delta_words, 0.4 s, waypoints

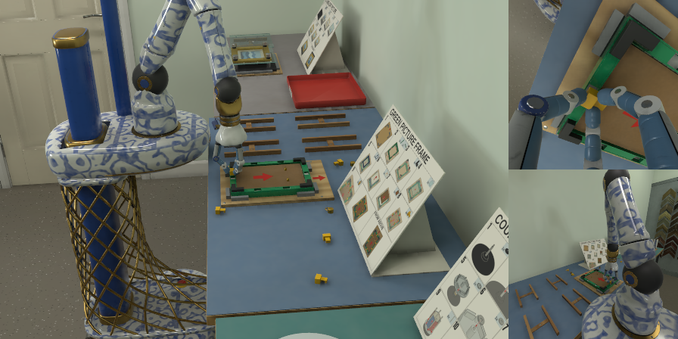R -97 843 1680, 1 100 0, 100 -1 6, 13, tips 0 -17 146, 13 7 145, -12 6 146. Base. Camera 901, -2 45 89, 100 4 0

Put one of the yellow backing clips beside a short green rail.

R right 1 down 7 near 3 tipnear 1 tipleft 2 close 13t500516492i487489491m514488490
